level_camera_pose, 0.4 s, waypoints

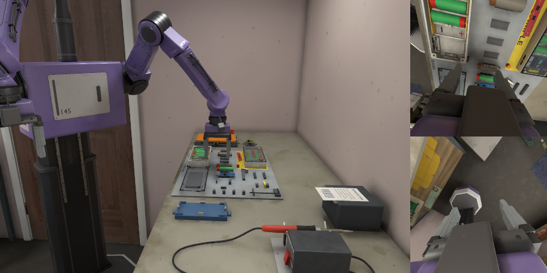R -418 210 588, 0 100 0, -70 0 -72, 94. L 46 372 1069, -1 100 1, 100 1 -8, 76. Base. Camera 439, 0 27 96, 100 1 0
R396552397500600500430500428094 L511593517499600501600501492076 B500500500

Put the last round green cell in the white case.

L519598507500600500600500492076
